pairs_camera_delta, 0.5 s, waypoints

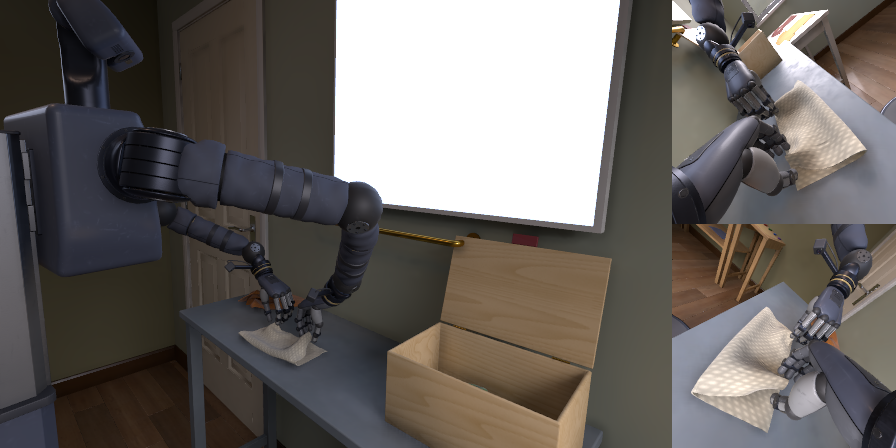R -76 306 1063, -9 97 22, -73 -22 65, 30, tips 15 25 124, 21 69 126, 4 69 126, -13 70 122, -27 72 110. L -188 289 1167, 6 99 8, -73 -1 68, 29, tips 15 -25 125, 21 -69 125, 4 -69 125, -13 -69 121, -27 -71 110. Camera 506, 1 -99 -15

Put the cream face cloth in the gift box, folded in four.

R: position x=+3 y=-12 z=-6 rotation rx=+0.4 ry=+0.0 rz=+0.2 grip=+14 thumb thumb_x=+0 thumb_y=-7 thumb_z=+0 index index_x=+0 index_y=+7 index_z=+0 middle middle_x=+0 middle_y=+7 middle_z=+0 ring ring_x=+0 ring_y=+7 ring_z=+0 little little_x=+0 little_y=+7 little_z=+0 | L: position x=-8 y=-19 z=+6 rotation rx=-0.2 ry=+0.6 rz=-0.4 grip=+14 thumb thumb_x=+0 thumb_y=+7 thumb_z=+0 index index_x=+0 index_y=-7 index_z=+0 middle middle_x=+0 middle_y=-7 middle_z=+0 ring ring_x=+0 ring_y=-8 ring_z=+0 little little_x=+0 little_y=-8 little_z=-1
